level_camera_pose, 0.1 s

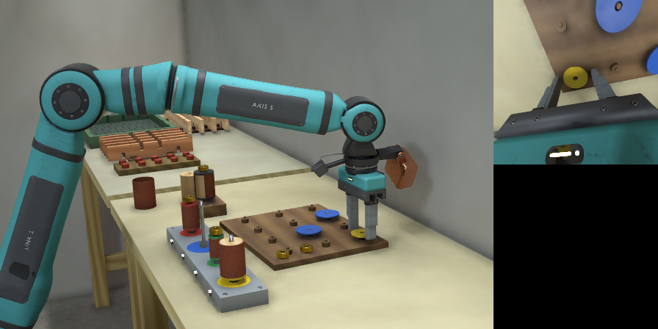R 208 482 1369, 0 100 0, -37 0 93, 57. Camera 517, -1 24 97, 100 5 0
R552620592500600500463500593057

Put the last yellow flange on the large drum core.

R552621592500600500463500593057
